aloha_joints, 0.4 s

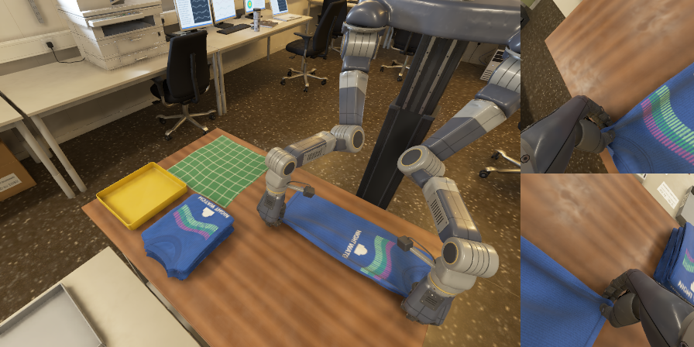R joints -26 38 42 66 -23 -88 -13, 519 -180 825, -49 -1 -87, 87 0 -49, 2, tips 16 40 123, 21 57 125, 4 57 124, -13 56 122, -28 58 109. L joints -25 44 59 65 -33 -84 -27, 518 238 824, -49 -1 -87, -87 0 49, 3, tips 16 -40 123, 21 -58 125, 4 -58 125, -12 -55 122, -27 -57 110. Torso joints 642. Base. Camera 977 95 1514, -58 -46 -68, -63 78 1
[-0.432, 0.767, 1.034, 1.137, -0.573, -1.473, -0.466, 0.03, 0.016, -0.040, 0.123, 0.021, -0.058, 0.125, 0.004, -0.058, 0.125, -0.012, -0.055, 0.122, -0.027, -0.057, 0.110, -0.450, 0.663, 0.740, 1.149, -0.404, -1.530, -0.221, 0.02, 0.016, 0.040, 0.123, 0.021, 0.057, 0.125, 0.004, 0.057, 0.124, -0.013, 0.056, 0.122, -0.028, 0.058, 0.109, 0.642, 0.000, 0.000, 0.000]

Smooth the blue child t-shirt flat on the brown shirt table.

[-0.468, 0.733, 1.049, 1.199, -0.523, -1.435, -0.480, 0.22, 0.015, -0.029, 0.124, 0.021, -0.064, 0.125, 0.004, -0.064, 0.125, -0.012, -0.065, 0.122, -0.028, -0.067, 0.109, -0.480, 0.619, 0.749, 1.215, -0.367, -1.489, -0.221, 0.21, 0.015, 0.029, 0.124, 0.021, 0.065, 0.125, 0.004, 0.064, 0.125, -0.013, 0.065, 0.122, -0.028, 0.068, 0.109, 0.642, 0.000, 0.000, 0.000]
